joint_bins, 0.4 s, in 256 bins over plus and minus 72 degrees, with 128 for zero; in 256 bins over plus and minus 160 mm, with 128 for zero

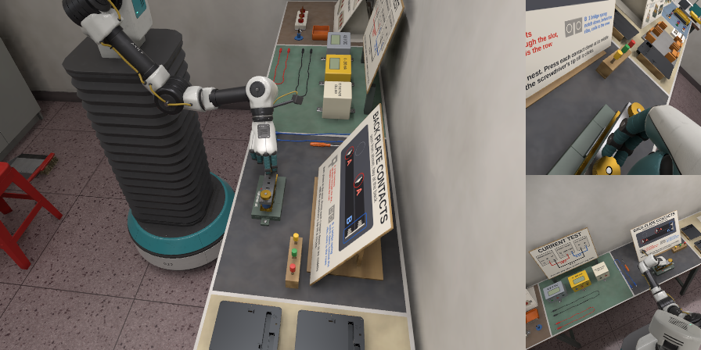R joints 31 4 72 -32 -93 74, 534 -362 90, 1 1 -100, 16 -99 -1, 22, tips 14 28 124, 23 65 125, 6 65 125, -10 41 57, -22 41 51. Torso joints 394. Base. Camera 676 -1169 877, -14 69 -71, 99 15 -5

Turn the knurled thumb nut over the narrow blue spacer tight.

150 127 89 131 108 185 20 128 128 128 128 129 129 128 128 128 127 130 127 128 129 127 128 128 128 128
